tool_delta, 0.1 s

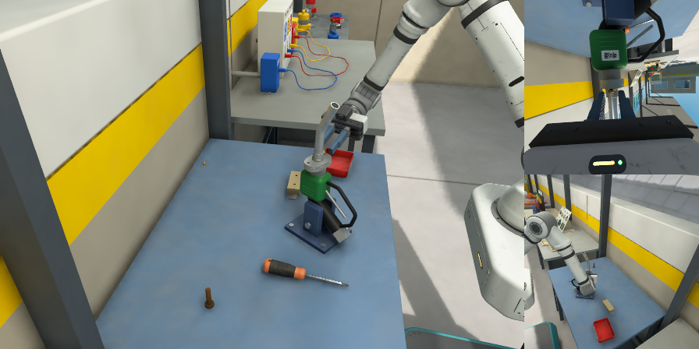R 163 505 899, -56 30 -77, 81 1 -59, 24. Base. Camera 744, 0 55 84, 100 0 0

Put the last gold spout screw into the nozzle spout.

R500496464496504499500 B500500500
